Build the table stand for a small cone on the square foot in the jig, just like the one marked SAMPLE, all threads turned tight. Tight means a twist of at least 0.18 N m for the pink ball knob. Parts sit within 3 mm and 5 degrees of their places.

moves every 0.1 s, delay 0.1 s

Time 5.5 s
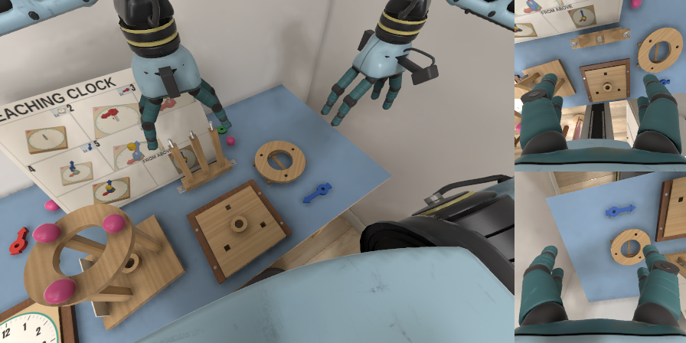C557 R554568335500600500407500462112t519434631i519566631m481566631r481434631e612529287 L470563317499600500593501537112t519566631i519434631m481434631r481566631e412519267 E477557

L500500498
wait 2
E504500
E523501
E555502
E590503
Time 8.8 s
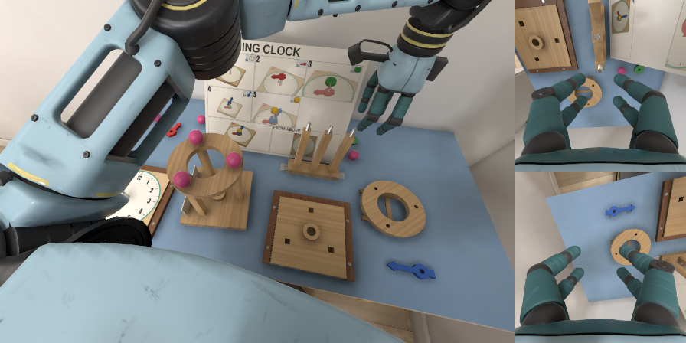C558 R611568269500600500407500537052t519465631i519534631m481534631r481466631e619528195 L560571326500600500526500597036t519526631i519473632m481473632r481527632e485522309 E521558

Lt500499500i500502500m500502500r500498500
hold
hold
hold
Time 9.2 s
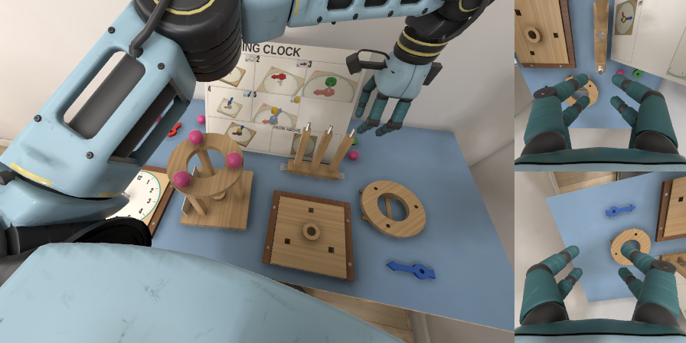C558 R611568269500600500407500537056t519464631i519536631m481536631r481464631e619528195 L560573326500600500520500598032t519524631i519476631m481476631r481524631e485522310 E521558

hold
R498499499 L498499499
R498499498
L498498499
hold
R498499499 L498499499
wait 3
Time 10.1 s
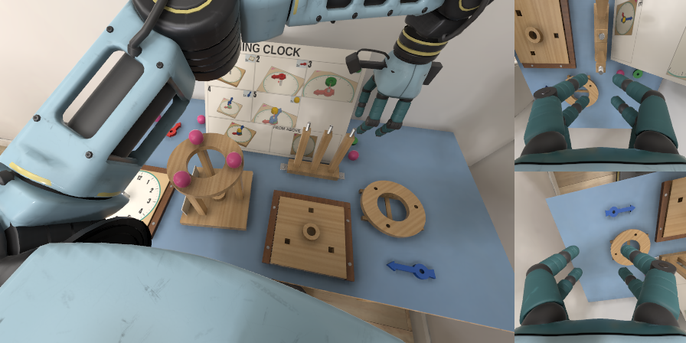C558 R611568269500600500407500537056t519464631i519536631m481536631r481464631e619528194 L560573326500600500520500598032t519524631i519476631m481476631r481524631e485522310 E521558

L498510499
L498522500
L498537500e498512506
L498547500e499515507
L498549499
